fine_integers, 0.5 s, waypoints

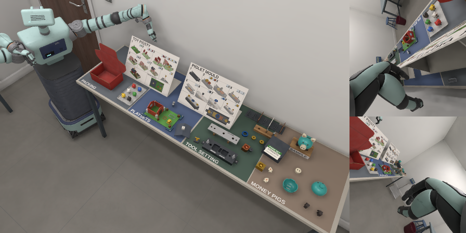R 401 -202 332, 42 5 -91, 77 51 38, 13, tips 12 26 105, 18 52 105, 3 53 105. L 614 583 286, 14 50 -86, -84 52 17, 34, tips 13 -7 104, 13 -71 106, 5 -37 62. Base. Camera 1881 -344 1420, -45 40 -80, 65 76 2
40114,-20195,33206,13597,24107,3573,1347,1248,2638,10457,1821,5236,10517,300,5252,10534,61369,58269,28626,-12684,24022,5486,3440,1289,-698,10444,1267,-7146,10551,508,-3650,6231,0,0,0

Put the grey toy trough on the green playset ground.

40062,-20212,33223,13606,24108,3595,1416,1253,2591,10464,1816,5263,10520,303,5304,10538,68305,63096,15635,-17576,19097,1792,3445,1214,-673,10468,1270,-7167,10551,510,-3656,6235,-6,9,-2
